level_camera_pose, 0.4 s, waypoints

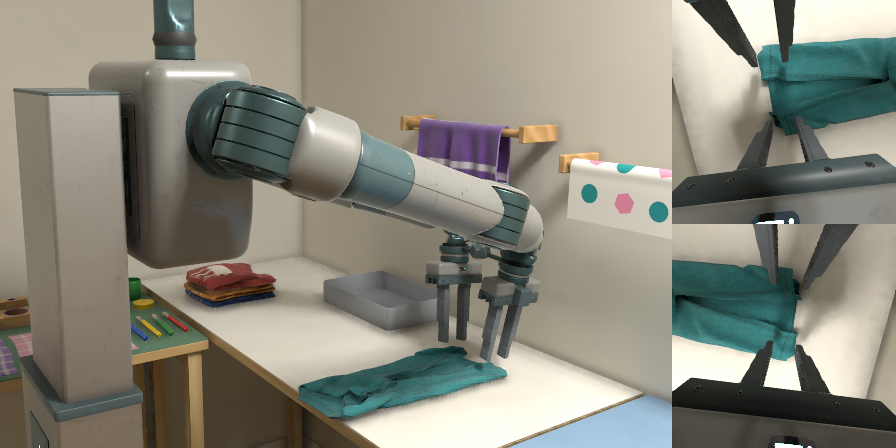R 338 581 1496, -16 99 5, 82 11 56, 41. L 264 580 1594, -2 99 -17, -83 -11 -55, 43. Base. Camera 631, 0 20 98, 100 -1 0
R585645624484599505582511556041 L566645648498599483417489445043 B500500500

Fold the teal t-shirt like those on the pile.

R586653626482598499582516555041 L567653649492598484418484446043
